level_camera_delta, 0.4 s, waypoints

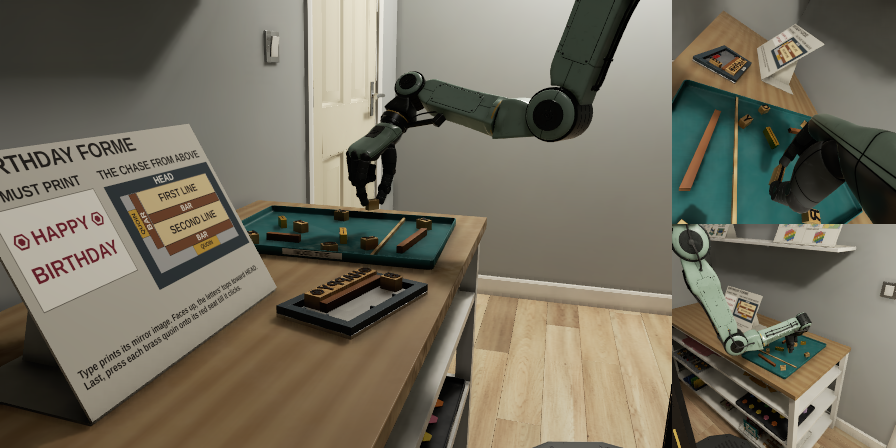R 78 271 1316, -4 100 -2, -81 -4 -59, 13, tips 20 33 148, 21 77 150, 9 53 78, -13 49 70. Base. Camera 349, 0 24 97, 100 0 0

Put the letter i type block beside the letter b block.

R485498399499511502487t501509498i501491498m500501498r500503497 B500500500
